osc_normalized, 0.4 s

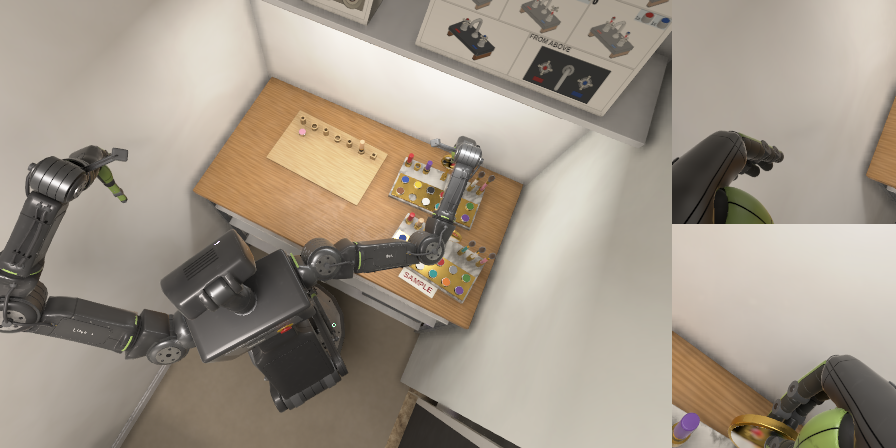R 179 -814 169, 1 0 -100, 59 -81 1, 3, tips 15 36 124, 23 55 126, 6 55 126, -10 43 56, -22 42 51. L 400 128 535, 0 0 -100, -100 0 0, 96, tips 15 12 123, 21 -106 124, 4 -106 125, -13 -107 122, -28 -104 102. Base. Camera -180 -152 1304, 28 -15 -95, -48 -88 0

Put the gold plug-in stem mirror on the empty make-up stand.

[-0.014, 0.020, -0.055, -0.042, -0.016, -0.001, 1.00, 0.000, 0.000, 0.000, 0.000, 0.000, 0.000, 0.000, 0.000, 0.000, 0.000, 0.000, 0.000, 0.000, 0.000, 0.000, 0.000, 0.000, 0.000, 0.000, 0.000, 0.000, -1.00, 0.000, 0.000, 0.000, 0.000, 0.000, 0.000, 0.000, 0.000, 0.000, 0.000, 0.000, 0.000, 0.000, 0.000, 0.000, 0.000, 0.000, 0.000]
